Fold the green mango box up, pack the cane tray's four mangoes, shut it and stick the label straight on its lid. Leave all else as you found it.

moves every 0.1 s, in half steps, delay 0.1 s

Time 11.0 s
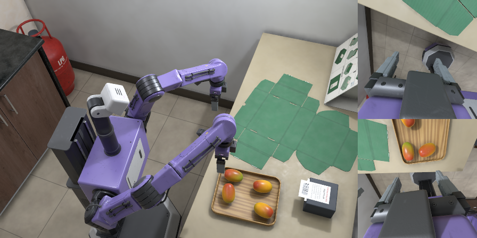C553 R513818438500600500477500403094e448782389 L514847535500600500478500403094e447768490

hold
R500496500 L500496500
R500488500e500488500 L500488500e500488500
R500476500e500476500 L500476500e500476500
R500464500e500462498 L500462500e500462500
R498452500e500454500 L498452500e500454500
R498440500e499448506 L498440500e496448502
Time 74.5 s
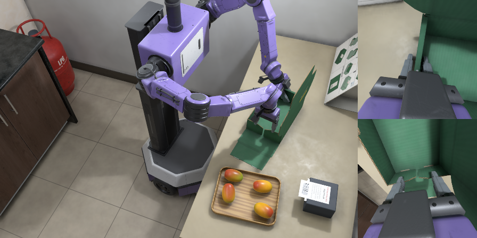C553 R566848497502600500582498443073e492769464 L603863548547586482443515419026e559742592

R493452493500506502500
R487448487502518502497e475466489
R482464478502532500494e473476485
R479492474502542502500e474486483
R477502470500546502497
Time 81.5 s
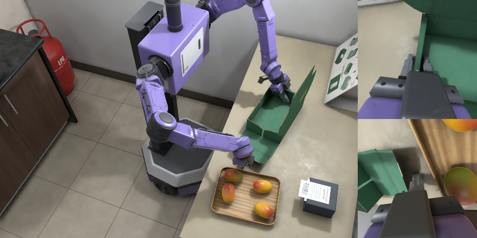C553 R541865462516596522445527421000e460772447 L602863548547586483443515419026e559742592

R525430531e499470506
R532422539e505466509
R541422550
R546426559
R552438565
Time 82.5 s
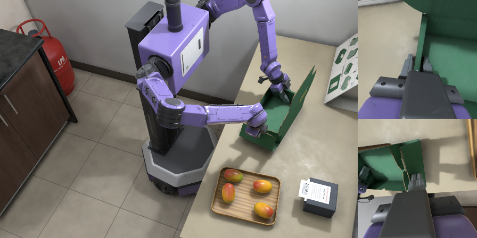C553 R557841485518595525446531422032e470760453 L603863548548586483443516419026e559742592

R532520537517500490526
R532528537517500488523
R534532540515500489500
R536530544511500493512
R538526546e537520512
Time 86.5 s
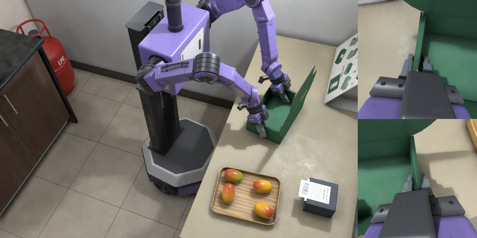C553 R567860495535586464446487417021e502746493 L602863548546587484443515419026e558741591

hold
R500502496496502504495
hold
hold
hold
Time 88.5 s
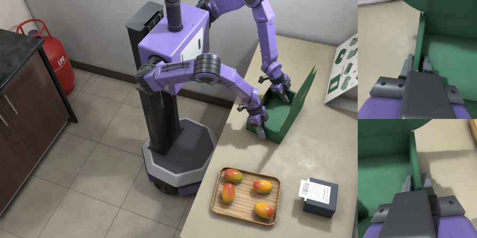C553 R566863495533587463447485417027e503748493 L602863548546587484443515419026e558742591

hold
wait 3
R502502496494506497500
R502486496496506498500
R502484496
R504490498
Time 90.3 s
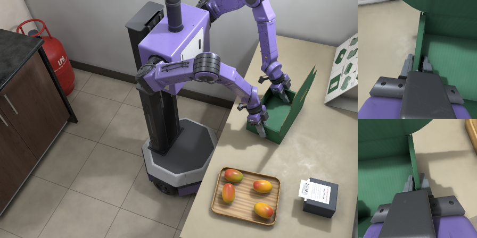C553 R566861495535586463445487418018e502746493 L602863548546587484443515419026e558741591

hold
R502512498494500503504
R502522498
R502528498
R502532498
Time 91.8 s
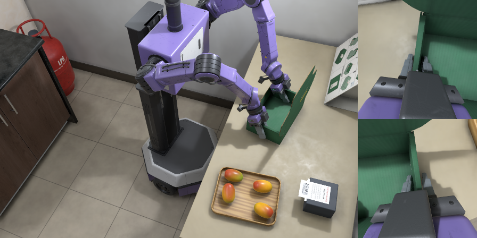C553 R567862495533587463446485417027e503748493 L602863548546587484443515419026e558741591

hold
R502524496494504499493
hold
R502524496494504499493
R502524496
hold
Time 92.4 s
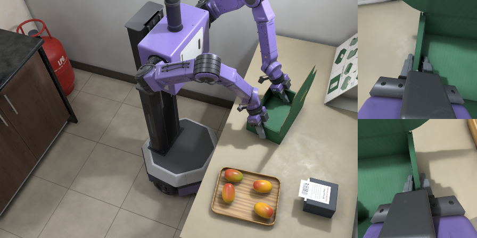C553 R566862495533587463445486418020e503748493 L602863548546587484443515419026e558742591

R502524498492500501500
hold
hold
hold
hold
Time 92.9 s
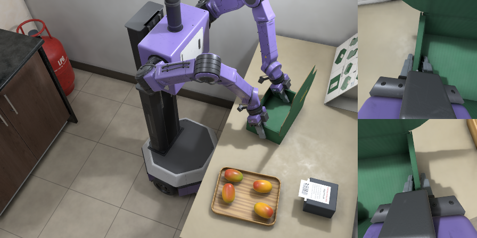C553 R566863495533587463445485418020e503748493 L602863548546587484443515420026e558742591

R502524498494500501507
hold
R504522498494500499509
R504522498
R504520498494500499500
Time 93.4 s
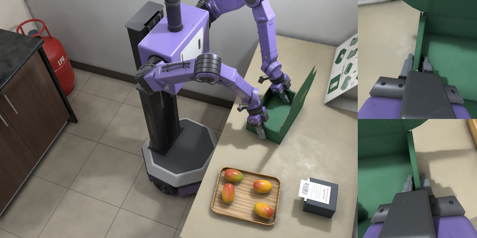C553 R566863495532587462445485418021e504748494 L602863548546587484443515419026e558741591

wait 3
R504520498494500499510
R504520498494500499505
hold
R504520498
hold
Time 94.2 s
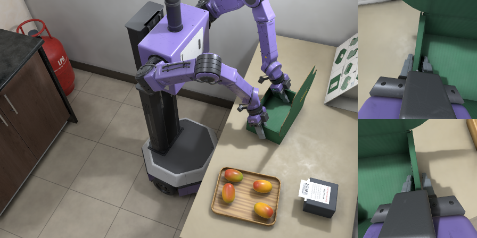C553 R566863495532587462446484418026e504748494 L602863548546587484443515419026e558741591

hold
hold
hold
R504484502509502495500e485488484 L502480498491498505500
R503452506519504494508e460468460 L500452500487494511508
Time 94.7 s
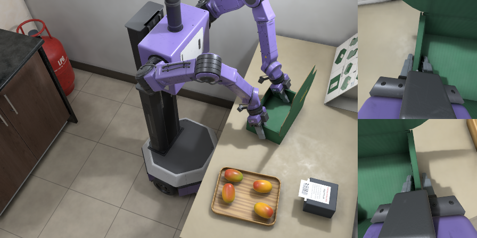C553 R566863495532587462446484418026e503748493 L602863548546587484443515419026e558741591

R501432508524504498500 L500434500490494517500e474448536
R495430510521502506500 L494432499496496518500e493460554
R491440511521502512500 L488442501502498520500e524484581
R493446507520502516500 L490446503506500525500e542502603
R491438507526502523500 L491438511511500531500e547512615
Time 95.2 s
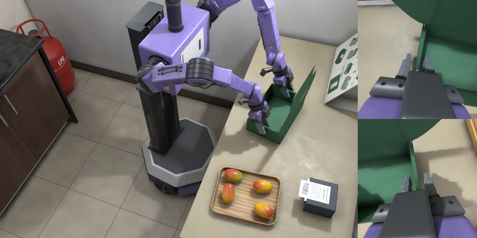C553 R565850496527593477444496417034e494743482 L601850548534592482444505417034e558734605

R476432496528500525500 L496426524511500535500
R449442467524500522500 L513422552509500527500
R426460434518498520517 L532428578506500519506
R418476413514498518500e415508427 L551434596505500511500e499506606
R427486404510492517514e419520430 L553444594505500507510e495508594
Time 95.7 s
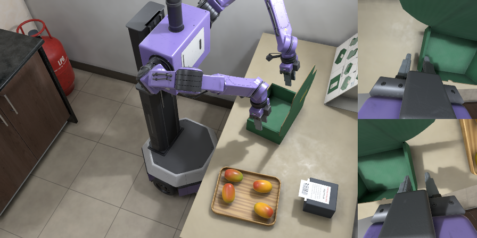C553 R555839488513599492445500417051e480742469 L605835559517598488444499417040e563736629

R450492398509484515500 L540464564
R476498397505472513505 L519484532
R503500394503464510500
R519504393501458508500 L502500502
R529504394501454506500
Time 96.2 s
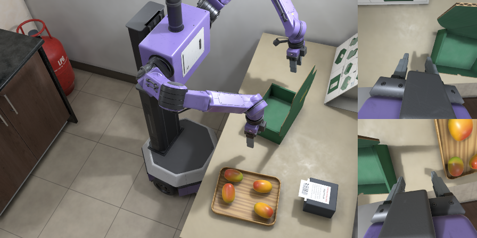C553 R550837469506600497459500409071e471750459 L609830567516598489444500417045e562737637

R530504397501452506503e516554481
R530502399501452506500e523554486
R528506396501454506500e529556491
R525510396502456504500
R514522399500462504500
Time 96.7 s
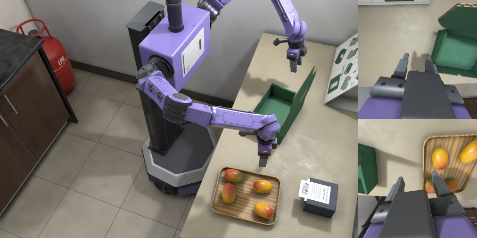C553 R556838447501600500493501400074e476761456 L610830568516598489444500417045e562737637

R493544405500474502500
R478558421498486502503
R477548447
hold
hold
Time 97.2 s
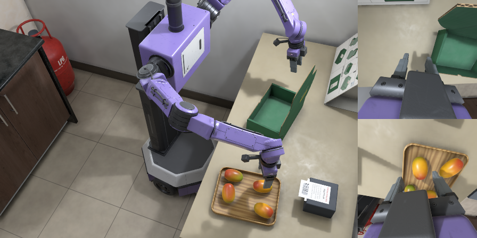C553 R554847430499600501508501400077e478769455 L610830567516598490444500417045e562737637

hold
hold
hold
hold
hold
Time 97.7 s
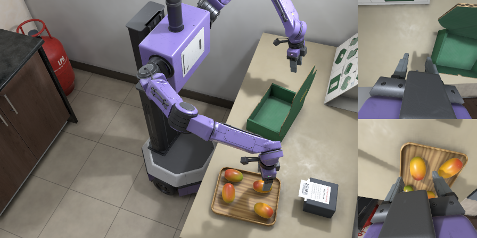C553 R554847430499600500508500400077e478769455 L610830567516598490444500417045e562737637

hold
R498498502
R496496502
R496498502
hold
hold
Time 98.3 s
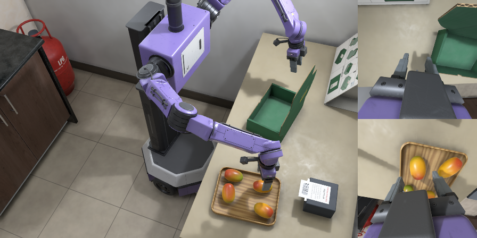C553 R554847430499600500508500400077e477768454 L610830568516598490444500417045e562737637

hold
R500528500500502500500
R498556498500504500500
R498574498
R500570496500504498500
R500552498e506528499
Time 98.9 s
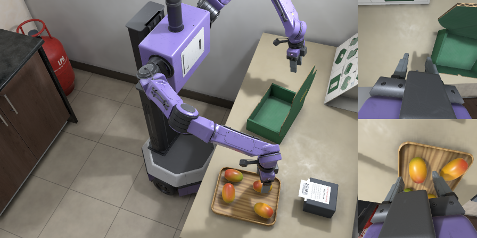C553 R554855430499600500506500400077e479773455 L610830568516598490444500417045e562737637

R500532500e500520498
R500514500
hold
hold
hold
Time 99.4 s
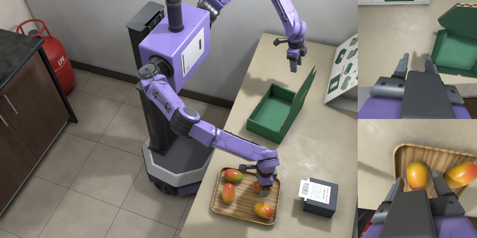C553 R554861429500600500505500400077e480775454 L610830568516598490444500417045e562737637

R500500500500500500497
hold
hold
R500500500500500500497
hold
R500500500500500500497
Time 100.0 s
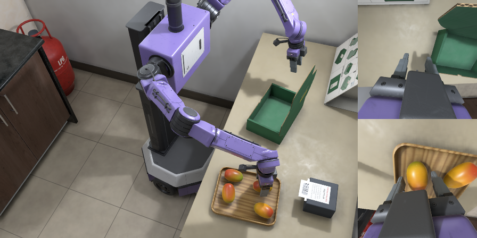C553 R554861429500600500505500400068e480775454 L610830568516598490444500417045e562737637

hold
R500498500500500500497
hold
R500498500500500500497
hold
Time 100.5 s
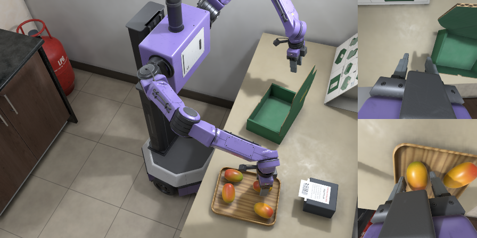C553 R554861429500600500505500400062e480775454 L610830568516598490444500417045e562737637

R500500502500500500497
hold
R500500500500500500497
hold
R498500500500500500497
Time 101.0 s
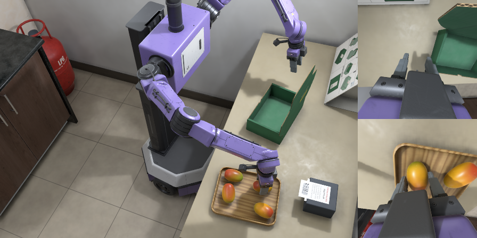C553 R554861429500600500505500400053e480775454 L610830568516598490444500417045e562737637

hold
R500500500500500500497
R500500500
hold
R500500500500500500497
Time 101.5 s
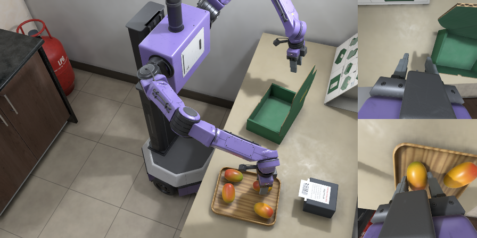C553 R554861430500600500505500400051e480775454 L610830568516598490444500417045e562737637

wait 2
R500456502
R499418508500504500500
R495398530500512498500
R490414557500522498500e462440496
R485440587498532496500e458442496
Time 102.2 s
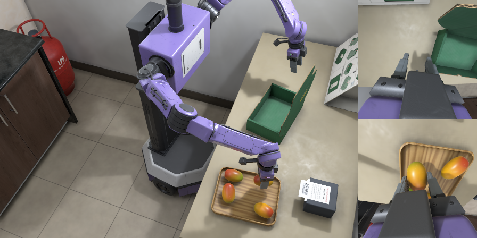C553 R553847433501600500499500400050e475766454 L610830568516598490444500417045e562737637

R483460609498540496500
R480474623498544496500
R477478626498546496500
R477478628499546494500e486444519
R479478629501546494500e493446525
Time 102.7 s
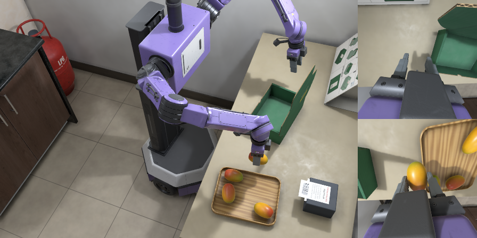C553 R550841458505600497469499405050e469754456 L610830568516598490444500417045e562737637

R487480627501544494500e507448533
R498482624501540494500e522450540
R522488619501530494500e546460547
R547492613501520494500e563472553
R569498609501510492500e579488558
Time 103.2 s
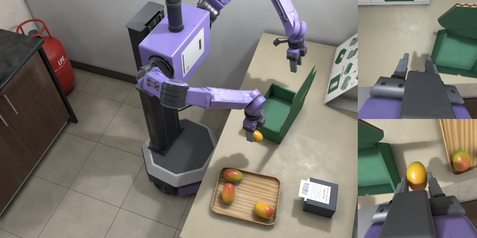C553 R551837483508600495446500416050e475744464 L610830568516598490444500417045e562737637

R582502605501504492500e584498563
R588502603499500492500e586508567
R590502604499500492500e583514571
R592502606499500490500e579520574
R592502604499500490500e575524578
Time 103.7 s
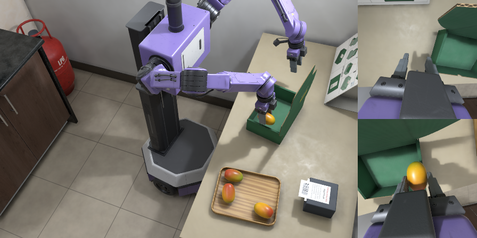C553 R571838507514599494444503417050e493745479 L610830568516598490444500417045e562737637

R592502604499498490500e570530579
R592502604501498490500e568536583
R592504602501498490500e564544587
R587510595499500490500e558552586
R571538573
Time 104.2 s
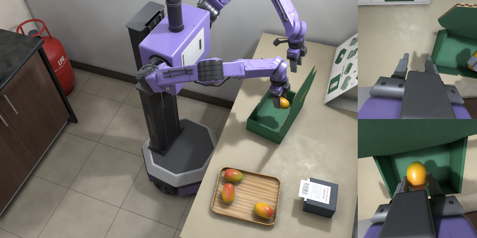C553 R589839527519598494444505417050e508754497 L610830568516598490444500417045e562737637

R554568548499500494500
R536600520
R526610503
R514592497
R508562497
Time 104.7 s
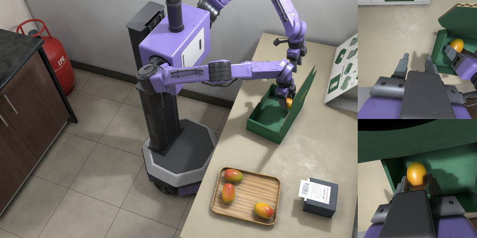C553 R597857533521598493444506417050e515769506 L610830567516598490444500417045e562737637

R504530496
R500512498500500498512
hold
hold
hold
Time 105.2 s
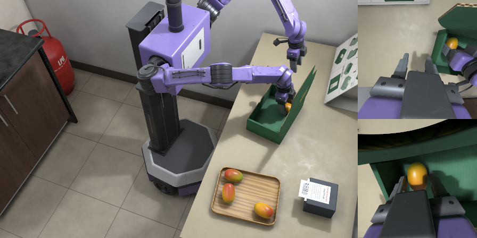C553 R597861533522597493444507417062e515771507 L610830568516598490444500417045e562737637

hold
hold
hold
hold
R494456501e493474485
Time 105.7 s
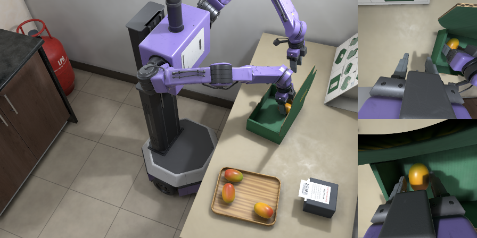C553 R597861533522597493444507417062e515771507 L610830568516598490444500417045e562737637

R488414501
R482382498
R471384491500500502500
R453412467502500504500
R436444439501500508500e452436433
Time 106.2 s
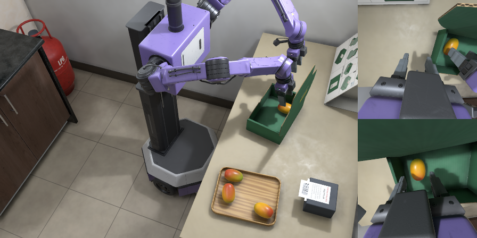C553 R591840530521598494444507417062e510757501 L610830568516598489444500417045e562737637

R420474416501500510500e444448416
R411488403501500510503e439456411
R406496398501500510500e434462413
R404496400501500510500e430468417
R404498400501500512500
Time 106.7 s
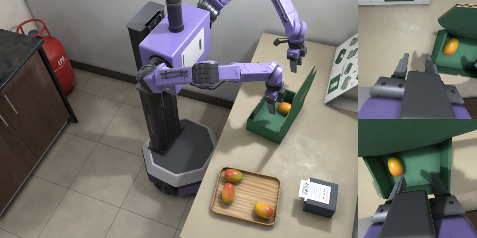C553 R573838510516599494444504417065e497747483 L610830568516598490444500417045e562737637

R404498400501500512500
R404498398501500512500e419484428
R406498398503502510504e415490429
R412498399503508510500e416496435
R419500401503514508503e423498448
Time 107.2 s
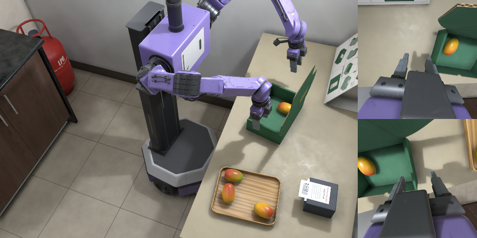C553 R556837491510599495443502418069e480743468 L610830568516598490444500417045e562737637

R433500407503526506500e432500459
R443502408503536506500e441500468
R451502409504542504500e448502475
R453502409502546504500e452502479
R455502411502546504503e454504479
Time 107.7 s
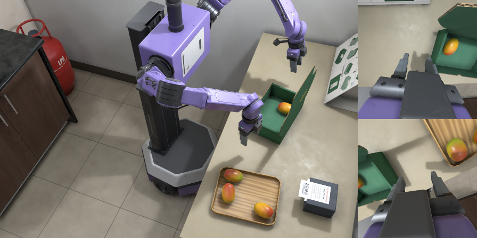C553 R543837469505600496422502437073e467743461 L610830568516598490444500417045e562737637

R455500411502546502500
R457502411504546502500
R457502411504548502500
R457502411504548504500e465508486
R457500411504546502500e467510487
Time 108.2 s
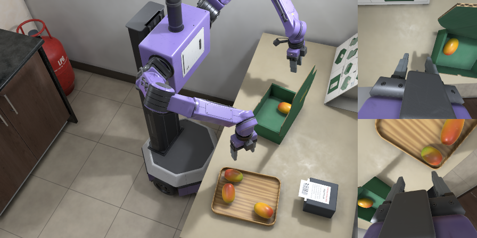C553 R533838450502600498406501467073e458744457 L610830568516598490444500417045e562737637

R457502411504546502500e469512487
R457502411502546502503e473512489
R456506413502544502500e477516488
R456516413502538502500e479520486
R454538415502528502500e484530482
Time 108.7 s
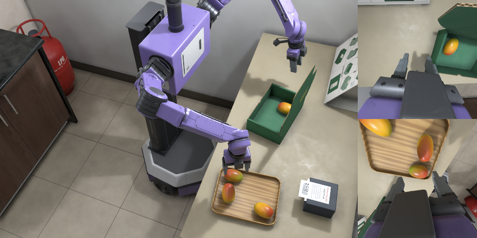C553 R525839433501600500400501496076e452748454 L610830568516598490444500417045e562737637

R452558421e488538479
R465550446500508502500
R481530472
hold
hold
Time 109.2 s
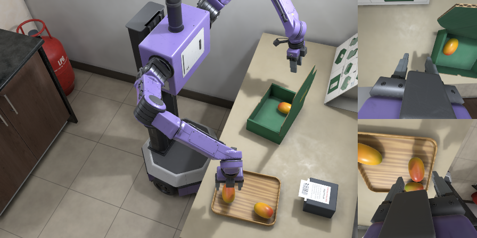C553 R519847423499600501400499503076e451753452 L610830567516598490444500417045e562737637

hold
hold
R500530500500502498500
R500558500500504498500
R498574500500506500500
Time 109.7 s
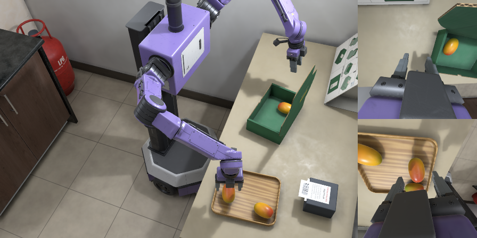C553 R519851423500600501400500504076e452754451 L610830568516598490444500417045e562737637

R500568498e521532490
R500550498
R500530500
R500514500
hold
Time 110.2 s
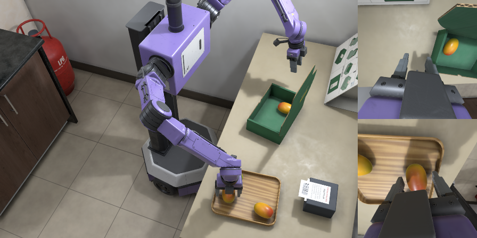C553 R519861422499600501400499506076e455759450 L610830567516598490444500417045e562737637

hold
hold
R498500500500502500497
hold
R498500500500500500497
hold
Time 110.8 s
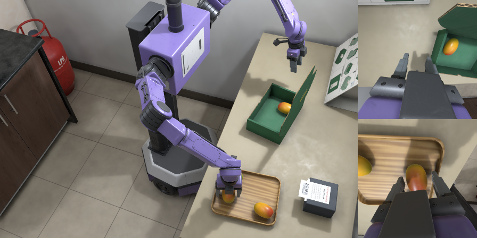C553 R519861422500600501400500507070e455759450 L610830568516598490444500417045e562737637

R500500500500500500497
hold
R500498500500500500497
hold
R500498500500500500497
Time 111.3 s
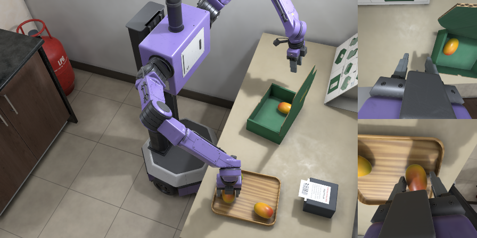C553 R519861422500600501400500507064e455759450 L610830568516598490444500417045e562737637

hold
R500500500500500500497
hold
R500500500500500500497
hold
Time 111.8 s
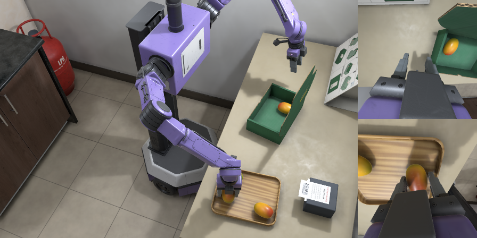C553 R519861422500600501400500507055e455759450 L610830568516598490444500417045e562737637

R500500500500500500497
hold
R500500500500500500497
hold
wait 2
R502456502500500500497
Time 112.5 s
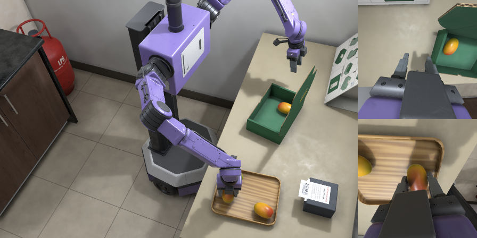C553 R519861422500600501400500507052e455759450 L610830568516598490444500417045e562737637

R503416506500496500500
R514400525498488498500e470454515
R521418548498478498500e480462514
R535446572496466498500e499470514
R544468587496458500500e515474516
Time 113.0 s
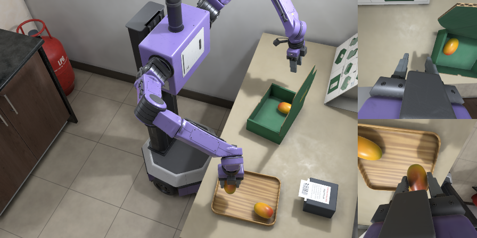C553 R523845431501600499400501493051e451751453 L610830568516598490444500417045e562737637

R549482597496454500500e525478515
R550484600498452500500e531482515
R550484602498452498500e533482515
R548486601498452498500e537484516
R548486601496452498500e540484518
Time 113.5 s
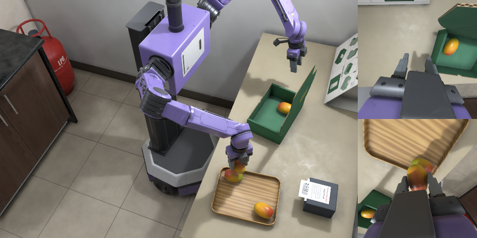C553 R532842450502600497407501462051e458747456 L610830568516598490444500417045e562737637

R550486600496452498500e546486521
R550486600496452498500e546488521
R550486602498452498500e548490523
R550486602498452498500e550492525
R550486602498454498500e554494527
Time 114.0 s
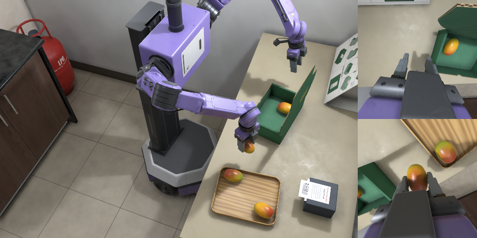C553 R544839473505600495429500430051e468744461 L610830568516598490444500417045e562737637

R552488604496460498500e557494532
R556490606496466498500
R561494611498476496500
R565498615498486496500e578498560
R566500619e580502568
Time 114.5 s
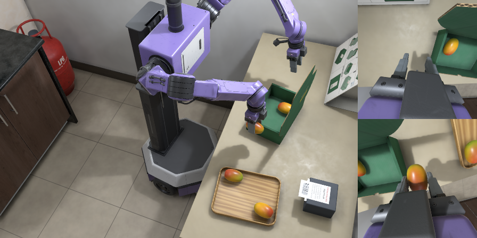C553 R555837494508600495444500417051e482743470 L610830568516598490444500417045e562737637

R568502621498500496500e581506574
R568502621e578510580
R568502621498500496500e574514586
R568504619498500496500e569520589
R567510615498500496500e564528587
